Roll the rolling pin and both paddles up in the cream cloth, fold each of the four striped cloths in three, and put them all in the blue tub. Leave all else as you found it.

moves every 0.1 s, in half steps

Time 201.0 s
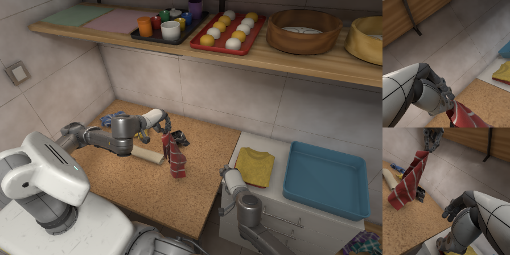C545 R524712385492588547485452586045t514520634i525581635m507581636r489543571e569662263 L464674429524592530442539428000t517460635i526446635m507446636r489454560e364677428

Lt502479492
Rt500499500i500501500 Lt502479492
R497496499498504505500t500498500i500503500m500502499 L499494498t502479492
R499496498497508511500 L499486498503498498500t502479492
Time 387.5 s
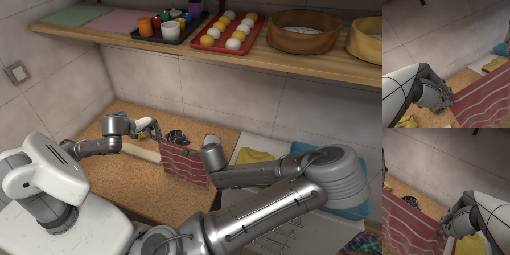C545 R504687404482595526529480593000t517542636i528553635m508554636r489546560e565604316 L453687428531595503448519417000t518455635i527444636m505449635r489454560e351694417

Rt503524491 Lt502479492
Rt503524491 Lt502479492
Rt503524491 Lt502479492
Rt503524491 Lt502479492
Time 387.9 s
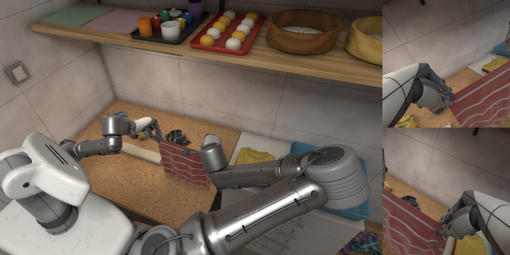C545 R504687404482595526529480593000t517542636i528553635m508554636r489546560e565604316 L453687428531595503448519417000t518455635i527444636m505449635r489454560e351694417

Rt503524491 Lt502479492
R501502502t503524491 L498500504t502479492
R505508509497500502500t503524491 L500506509498498501500t502479492
R507516517494500501500t503524491 L505514518495498503500t502479492
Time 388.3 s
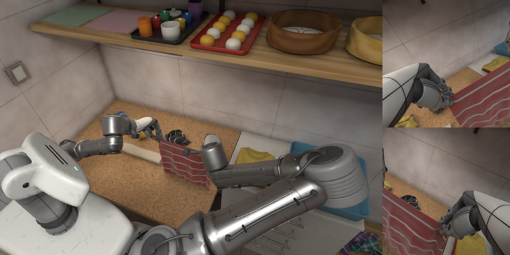C545 R504688405482595525529481594000t517542636i528553635m508554636r489546560e565604317 L453688428531595503449519416000t518455635i527444636m505449635r489454560e351694417

R509520525492500502500t503524491 L509520525494500506500t502479492
R513524532490500503500t503524491 L513522532492500507500t502479492
R516524537489500504500t503524491 L516524537491500505500t502479492
R518526540489500504500t503524491 L516524541490500506500t502479492
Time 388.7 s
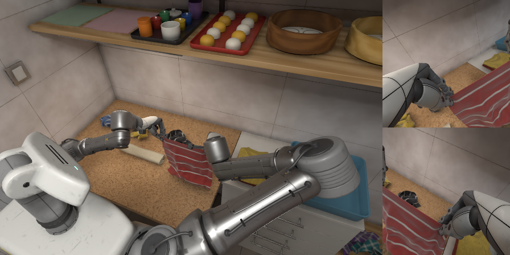C545 R507693412480597517530490595000t517542636i528553635m508554636r489546560e563604322 L456693435526596496448511415000t518455635i527444636m505449635r489454560e353694417

R518524540489500504500t503524491e483496539 L515524542490500506500t502479492
R519526542489500504500t503524491e483498539 L516524541490500506500t502479492
R519524542489500504500t503524491e487510537 L516526541490500506500t502479492
R518526540490500503500t503524491e490518535 L516526541491500505500t502479492
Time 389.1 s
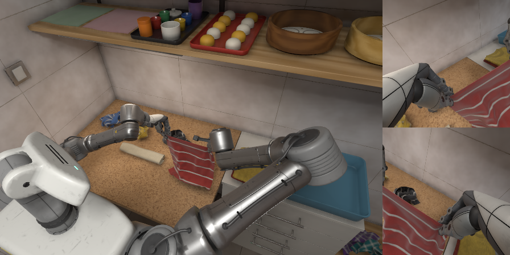C545 R511699421477597508530499595000t517542636i528553635m508554636r489546560e560604329 L460699444522597488448501415000t518455635i527444636m505449635r489454560e356693419

R517528539490500503500t503524491 L516526541493500504500t502479492
R518530536493502504500t503524491 L515528539494498506500t502479492
R516530537495502503500t503524491 L515530538496498505500t502479492
R518534536497500502500t503524491 L514532536497500502500t502479492
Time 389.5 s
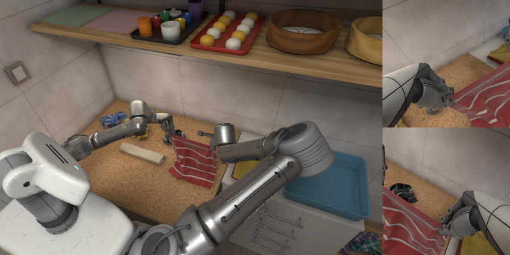C545 R514705427475597504531504595000t517542636i528553635m508554636r489546560e557607337 L463705451519597484448496415000t518455635i527444636m505449635r489454560e361692420

R517534534t503524491 L513534534t502479492
R516534532500500500500t503524491 L513534534t502479492
R516534532t503524491 L513534534t502479492
R516536532t503524491 L513534534t502479492
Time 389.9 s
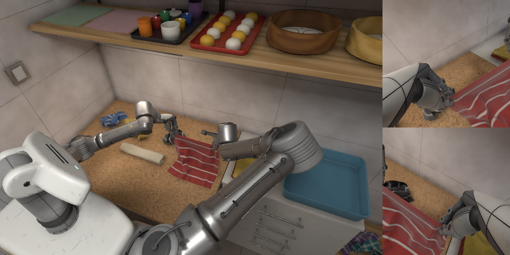C545 R518713435475597502530506595000t517542636i528553635m508554636r489546560e555612343 L467713459518597483448495415000t518455635i527444636m505449635r489454560e363693420

R513538532t503524491 L513534534t502479492
R515538531t503524491e486536533 L512536533t502480492
R515538531t503524491 L511536531t502480492
R514538529t503524491 L511536531t502480492
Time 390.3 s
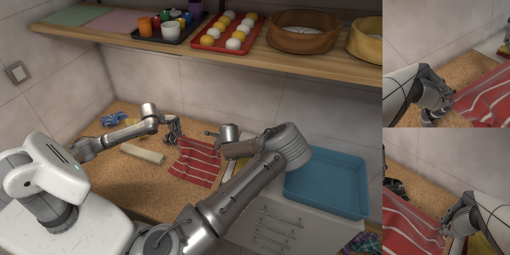C545 R521721442475597502530506595000t517542636i528553635m508554636r489546560e553618348 L470721465518597483448495415000t518455635i527444636m505449635r489454560e367694419

R513540527504500500500t503524491 L510538529503500498500t502480492e515504498
R514538524506500499500t503524491 L509538527505500497500t502479492e511506496
R512536521506500499500t503524491 L507534524508500498500t502479492e513508495
R510530517506500499500t503524491 L505528520t502479492
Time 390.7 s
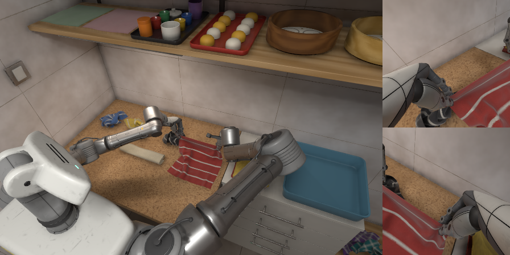C545 R523729447476597505530503595000t517542636i528553635m508554636r489546560e553627351 L472729471520597486447498415000t518455635i527444636m505449635r489454560e369696418

R507526512506502499500t503524491 L504524516505498497500t502479492
R507516508t503524491 L501516511t502479492
R504506502t503524491 Lt502479492
Rt503524491 Lt502479492
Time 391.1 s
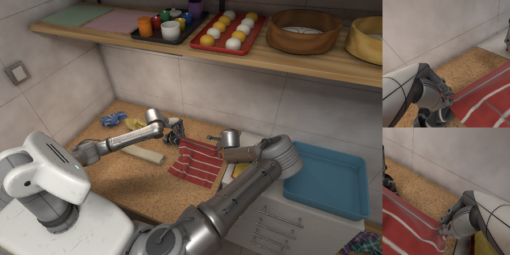C545 R524732449477597507531501595000t517542636i528553635m508554636r489546560e553633352 L473732473521597487448500414000t518455635i527444636m505449635r489454560e370697417

Rt503524491 Lt502479492
Rt503524491 Lt502479492
R499502494504500500500t503524491 L495498496503500498500t502479492
R495502487511498499500t503524491 L493498488509502495500t502479492
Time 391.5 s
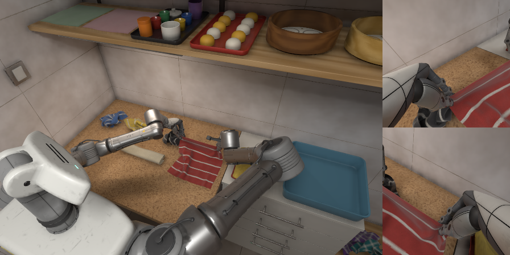C545 R524732449477597508531499595000t517542636i528553635m508554636r489546560e554634351 L473732472521597488448501414000t518455635i527444636m505449635r489454560e370698417

R491502475516498496500t503524491 L490500478514502492500t502479492
R487502468520500495500t503524491 L486502471517500490500t502479492
R485506462523500496500t503524491 L482506464519500489500t502479492
R485514461523500496500t503524491 L481512462518502487500t502479492
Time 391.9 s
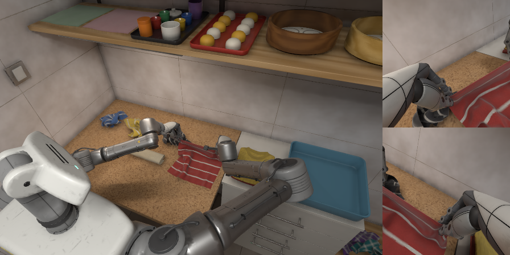C545 R521733443481596522530484594000t517542636i528553635m508554636r489546560e561645341 L471733467529596500448516416000t518455635i527444636m505449635r489454560e364704411

R485520461520500495500t503524491e519570452 L481520462518502487500t502479492
R485526462520500495500t503524491e511570459 L481526462516500488500t502479492
R484530463519500496500t503524491 L482530464516500491500t502479492
R485534465516500496500t503524491 L483532466515500494500t502479492
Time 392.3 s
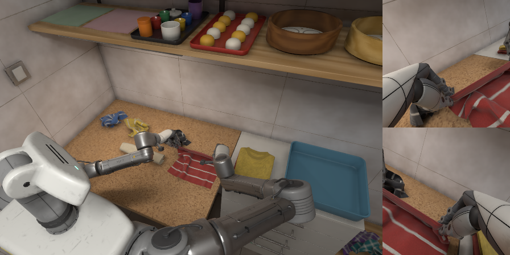C545 R518738437485593534529471591000t517542636i528553635m508554636r489546560e564658332 L467738460535593511449529419000t518455635i527444636m505449635r489454560e357714401

R487532468512500493500t503524491 L485532469513500495500t502479492
R487530473509502492500t503524491 L487530473512498498500t502479492
R488526479508502493500t503524491 L490524478511498499500t502479492
R490522483506502494500t503524491 L491520484507498501500t502479492
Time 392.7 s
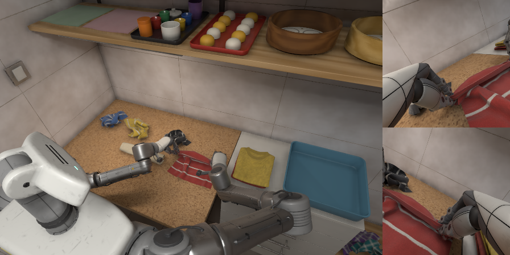C545 R516744433490591540528464589000t517542636i528553635m508554636r489546560e563668328 L466743455537591519451536421000t518455635i527444636m505449635r489454560e354721391

R496514489t503524491 L494514490505498502500t502479492
R498506492501500497500t503524491 Lt502479492
Rt503524491 Lt502479492
R499498498t503524491 Lt502479492
Rt503524491 Lt502479492
Rt502521493i495492497m498493496r500500501 Lt502483493i496510496m501506496r500500501
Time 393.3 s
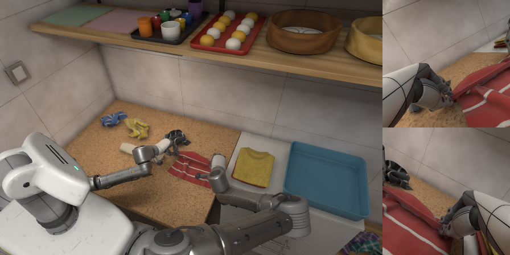C545 R515746431492591541528463588000t517542636i528553635m508554636r489546560e563670327 L465745454536591521451537421000t518455635i527444636m505449635r489454560e354723389

R498496497t500506497i498503500m499504499r500499505 L496496498t500497497i498499499m502494499r500501505
Rt498490498i499515500m500516499r500498509e498496505 Lt498513499i500486501m501482500r500501506
R498496497t498484498i501519500m499518499r500500507 L496496498t497518500i501483500m500479501r500503508
R498496497t497483499i500518499m499517500r500499506 L498496497t497520500i499484499m499480501r500502507e497494506
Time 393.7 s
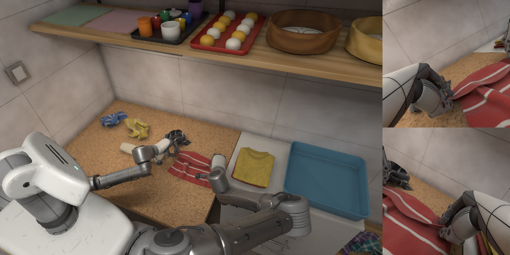C545 R515745431492591541528463588014t516536634i527565636m508567635r489545568e563670327 L465745454536591521451537421015t516464634i527433636m507434635r489456567e354722389

R497496495t498491500i499510499m499508501r500499504 L497496495t498510500i499492499m500491500
R497496495 L497496495t500503500m500497500
R497496495 L497496495
hold
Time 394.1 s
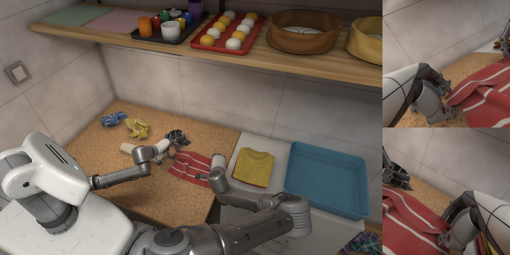C545 R515745430492591541528463588032t515526634i526575635m507575636r489544572e563669327 L464745454536591521451537421033t514474634i526425635m507425635r489457571e353722389

hold
hold
R494494490498500501500t500497500i500503500m500503500 L494494490498500501500
R489490481497500502500t499494500i500506500m500506500 L491490480497500502500
R487484473495498503500i500506500 L489486472494500501500
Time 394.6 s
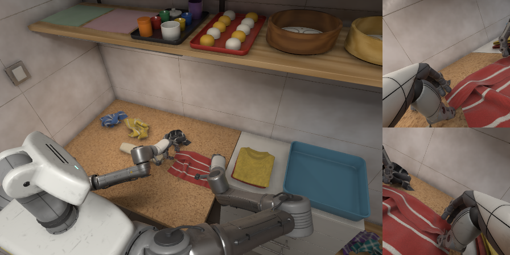C545 R515744429492591540528464589035t514525634i526576635m507577636r489544572e564669326 L464744452535591520451536421033t515474634i526425635m507425635r489457571e352722389

R485482469492496502500 L487484468493500504500
R486478467488492500500e512458500 L489480469489500509500
R487476466485486497500e512446505 L495476471485502513500
R490474466484478495500e514436501 L500474475483502519500
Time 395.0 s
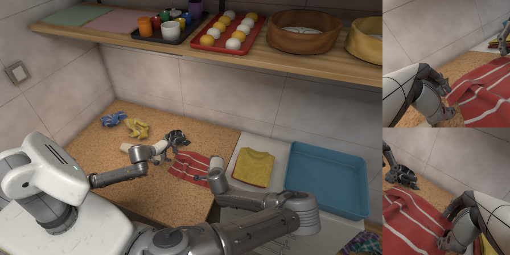C545 R512740422489594532523471593044t514521634i526581635m507581636r489544572e566661325 L462740445531594513449527418032t515474634i526425635m507425635r489457571e351720391

R493474467481472495500 L502474476482502524500
R494476469480470493500 L504476479483502526500
R492482470481468490500 L505482481483502526500
R490492471482470489500 L506490485483502523500
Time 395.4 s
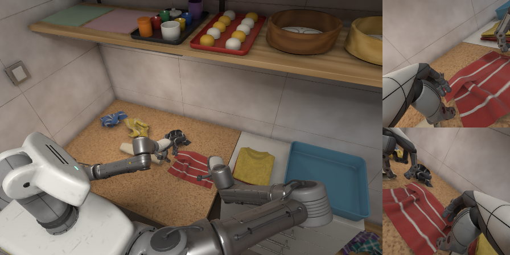C545 R510736415489598517502483598045t514521634i526581635m507581636r489544572e568647326 L462736440514599501445508417032t515474634i526425635m507425635r489457571e358714400

R489498472485472490500 L508494486484502521500
R489504472487472489500 L508500486486504520500
R489506472487472489500 L509502488487506521500
R488510475488474491500 L508502491489506518500
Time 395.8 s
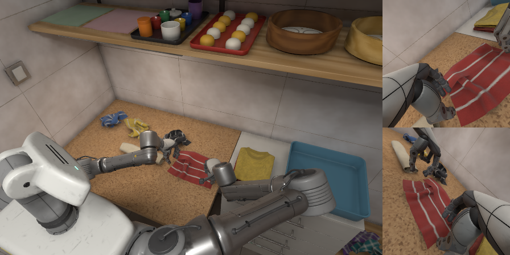C545 R509737408495600506481493598045t514521634i526581635m507581636r489544572e567639329 L463737438499599490443491418032t515474634i526425635m507425635r489457571e365710406

R488512479491476492500 L508504493490504515500e531478522
R490512483493480492500 L506506494493504511500
R493510488494486494500 L503504498494504510500
R496506493495492496500 L501502497
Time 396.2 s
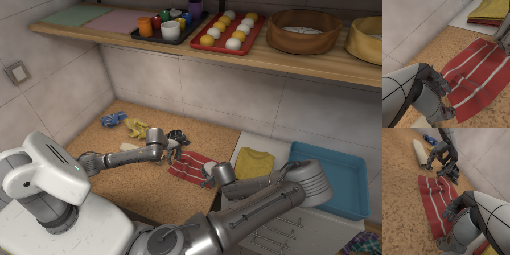C545 R507740405499600500467499594045t514521634i526581635m507581636r489544572e565635333 L464738436489598484442481421032t515474634i526425635m507425635r489457571e370707409

R496500498
hold
hold
L499504498500498500500
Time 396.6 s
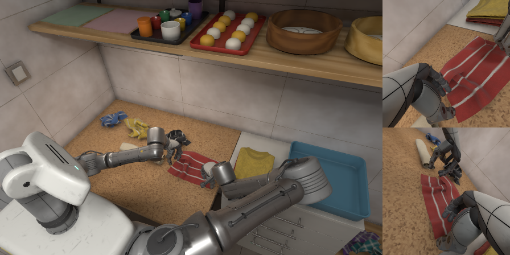C545 R507740405500600499465501594045t514521634i526581635m507581636r489544572e565634334 L465738436488598484442480421032t515474634i526425635m507425635r489457571e371707409

L497512499
L498520501500496500500
L498524501
L498528501500494500500
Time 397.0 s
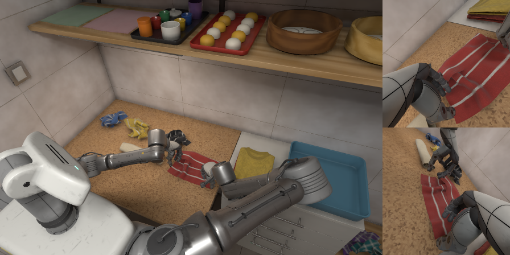C545 R507740405500600499465501594045t514521634i526581635m507581636r489544572e565634334 L465741437488598483444480420032t515474634i526425635m507425635r489457571e371708408

L498528501502494499500
L498522501
L498514501500498500500
L497506499500498500500
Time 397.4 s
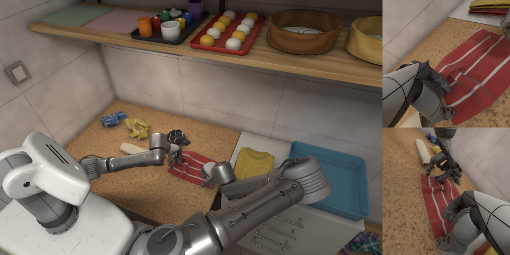C545 R507740405500600499465501594045t514521634i526581635m507581636r489544572e565634334 L465747437489598483446480418032t515474634i526425635m507425635r489457571e371710406

hold
hold
hold
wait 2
L499500498
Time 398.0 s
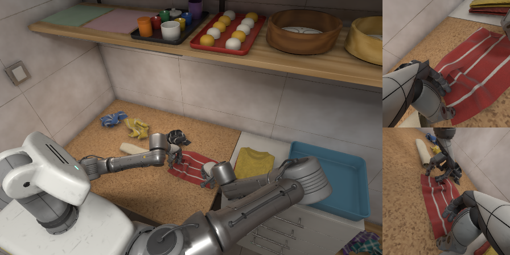C545 R507740405500600499465501594045t514521634i526581635m507581636r489544572e565634334 L465747437489598483446480418032t515474634i526425635m507425635r489457571e371710406

L497502499
L497504499
L497504499
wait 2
L495504498
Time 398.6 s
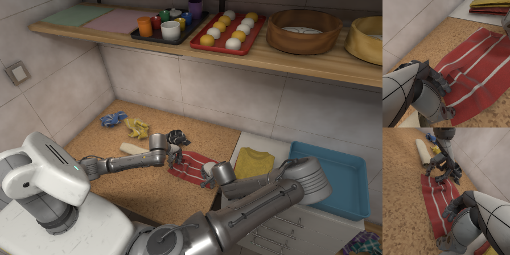C545 R507740404500600499465501594045t514521634i526581635m507581636r489544572e565634334 L465747437490598484446481418032t515474634i526426635m507425635r489457571e371711406

L493504499
L491502500
L488502502
L483502503i499499501
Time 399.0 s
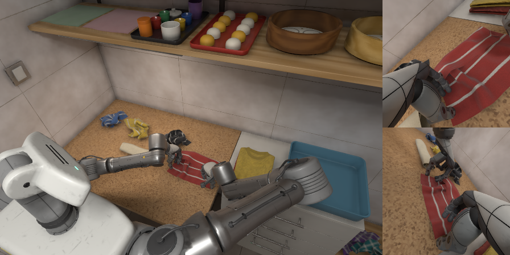C545 R507741404500600499465501594045t514521634i526581635m507581636r489544572e565634334 L464747437490598484446481418032t515474634i526426635m507425635r489457571e370711406

L481502504
L481502504
L480502505i499499500
L478502506
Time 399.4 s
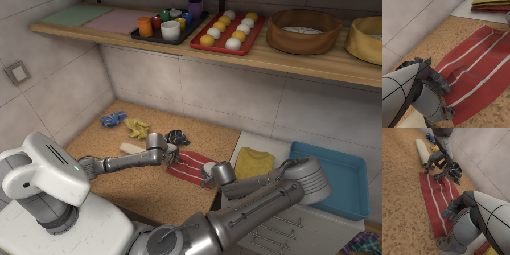C545 R507740404500600499465501594045t514521634i526581635m507581636r489544572e565634334 L461747438490598484446481418032t515474634i526426636m507425635r489457571e367711406

L476502507
hold
L491502500
Li500499500
hold
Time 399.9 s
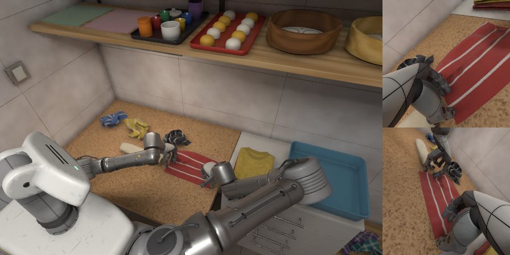C545 R507740404500600499465501594045t514521634i526581635m507581636r489544572e565634334 L458747439490598484446481418032t515474634i525425635m507425635r489457571e365711406

L497498499500500500500
L497496499
L497494499
L497488499
L497480499i500501500
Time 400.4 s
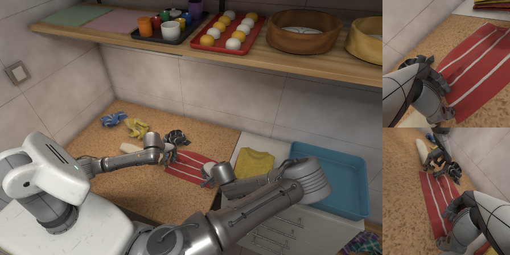C545 R507740405500600499465501594045t514521634i526581635m507581636r489544572e565634334 L458747439490598484446481418033t515474634i525425635m507425635r489457571e365710406

L497476499
L499478498
L499482498
L499486498
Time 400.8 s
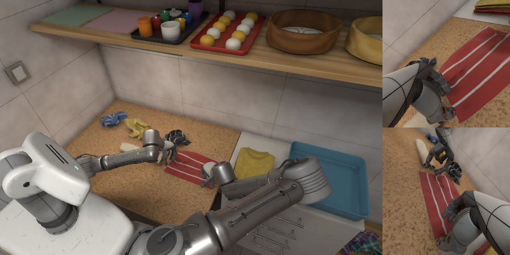C545 R507740405500600499465501594045t514521634i526581635m507581636r489544572e565634334 L458742439490598484446481418032t515474634i525426635m507425635r489457571e365709407

hold
hold
hold
L496498498500506500500t500503500i500496500m500497500
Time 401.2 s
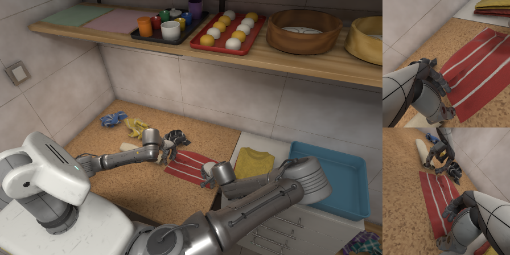C545 R507740405500600499465501594045t514521634i526581635m507581636r489544572e565634334 L458742439490598484446481418032t515474634i525426635m507425635r489457571e365709407

L496498493502512499500t499506500i500493500m500494500
L494498490504518495500
L492498486505524493500
L491498484505528493500
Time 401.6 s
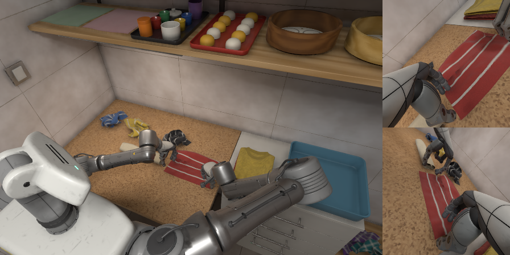C545 R507740405500600499465501594045t514521634i526581635m507581636r489544572e565634334 L457741438490599488434485426044t514479634i525419635m507419635r489457571e361709407

L491498484505530493500
L491498484505532493500
L489498485505532493500
L490498483505532493500
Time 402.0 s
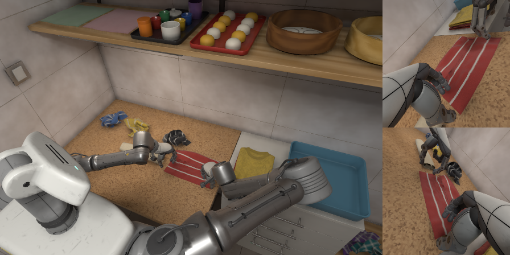C545 R507740405500600499465501594045t514521634i526581635m507581636r489544572e565634334 L455741435493600494418491443044t514479634i525419635m507419635r489457571e354707407

L490498483505530493500
L489498485505528493500
L492498486505526493500
L494498490504522495500
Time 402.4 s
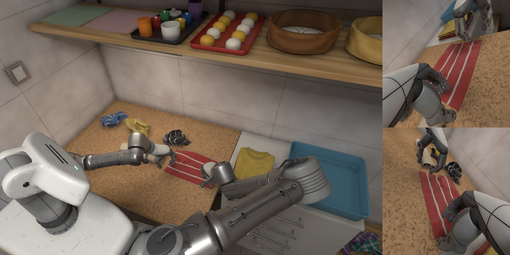C545 R507740405500600499465501594045t514521634i526581635m507581636r489544572e565634334 L454741432497600499408497460044t514479634i525419635m507419635r489457571e347705407

L495500491502516496500
L495498496
hold
hold
hold
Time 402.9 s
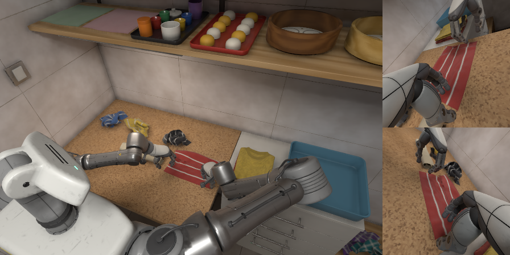C545 R507740405500600499465501594045t514521634i526581635m507581636r489544572e565634334 L454741432498600500406498465044t514479634i525419635m507419635r489457571e345704407

R499504498 L499502498
R499508498 L499508498
R499516498 L501514497
R499520498 L501518497500502500500
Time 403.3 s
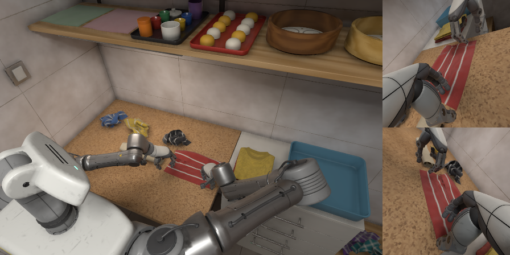C545 R507743405500600499465501594045t514521634i526581635m507581636r489544572e565636334 L454743431498600499406498465044t514479634i525419635m507419635r489457571e345705406

R499522498 L499520498
R499522498 L499520498
R499516498 L499516498
R499512498 L499512498499500498500
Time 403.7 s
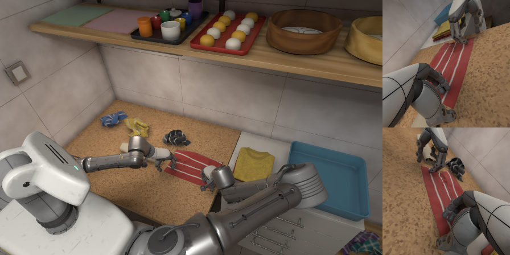C545 R507747405500600499465501594045t514521634i526581635m507581636r489544572e565641334 L454747431498600499406498466044t514479634i525419635m507419635r489457571e345706405

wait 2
L497498499
hold
R499500498
L499502498
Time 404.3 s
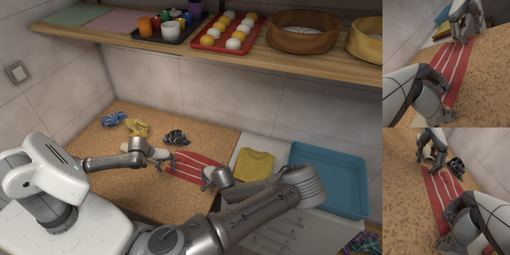C545 R507748405500600499465501594045t514521634i526581635m507581636r489544572e565642334 L454748431499600499406499466044t514479634i525419635m507419635r489457571e345707405

R499502498 L499504498
R499502498 L499506498
L499508498
R499502498 L498510497i501500500
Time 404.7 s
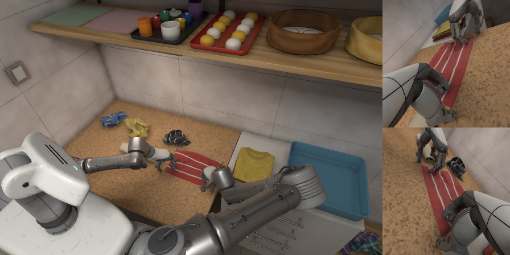C545 R507748404500600499465501594045t514521634i526581635m507581636r489544572e565642334 L454749431500600499406499466044t514479634i525419635m507420635r489457571e345707404

L498508497m500499501
Lm500498501
hold
R499502498 Li501499501
hold
Lm500497501
Rt501503500i500499500m500499500 L499508498499500503500t500497500i501501500m500500501
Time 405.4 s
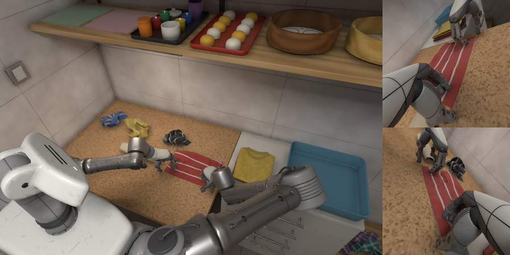C545 R507749405500600500465500594044t514521634i526581635m507581635r489544572e565643334 L454749431500600499406500465044t514480634i525420636m507420635r489457571e345707404

R498502501t501506500i500496500m500495500 L502508499t501494500i500505500m500504500
R498502504 L503506498i500505500m500505500
R497502506t501505500i500496500 L504506500t501495500i500505500m500505500
R496502505t501504500i500496500m500495500 L504506500t501495500i500505500m500505500
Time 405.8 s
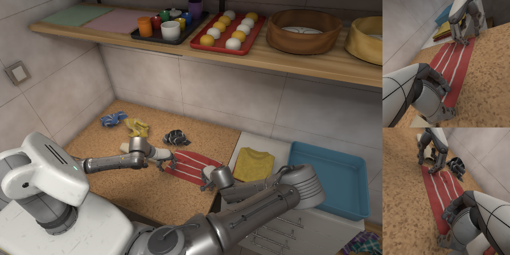C545 R507749406500600500465500594035t514526634i526576635m507576635r489544572e564643334 L455749432500600499406500465032t515473634i525425635m507425635r489457571e346707404

R496502505t501504500i500496500m500496500 L504506500i500505500m500505500
R497502506t501505500m500496501 L504506500t501495500i500505500m500505500
R497502506t501506499i500497500m500496500 L504508500t501495500i500505500m500505500
R497502506i500497500m500495500 L504508500i500505500m500505500
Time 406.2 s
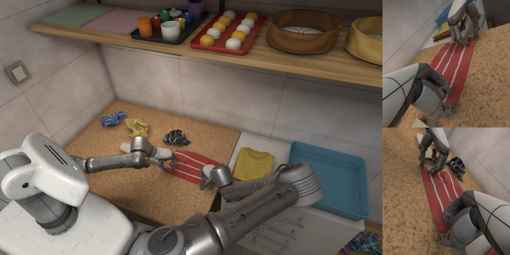C545 R506749407500600499465501594025t515530634i525572635m506571635r489544572e564643336 L457749432500600499406500465023t515470635i525430635m507431635r489457571e348707405

R497502506t501505500i500497501m500495500 L504508500t501495500i500504500m500504500
R497502506i500497501 L504508500t501493499i500505500m500505500
R497502506t500503501i500497501m500496501 L505508502t501492499i500505500m500505500
R497504506t501504500i500496500m500496500 L507506501t502491499i500505500m500505500
